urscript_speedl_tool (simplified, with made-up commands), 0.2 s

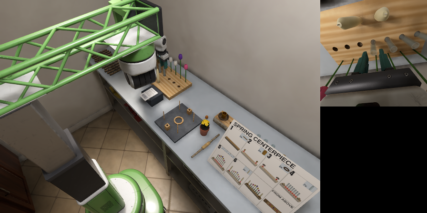R -40 929 1204, 6 100 5, -61 0 79, 33. Base. Camera 1057, -6 76 65, 100 8 0

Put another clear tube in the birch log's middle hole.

speedl(in_tool([0.010, 0.002, 0.091, 0.00, 0.00, 0.00]), a=5)
rq_move(165)
set_base([0.000, 0.000, 0.00])
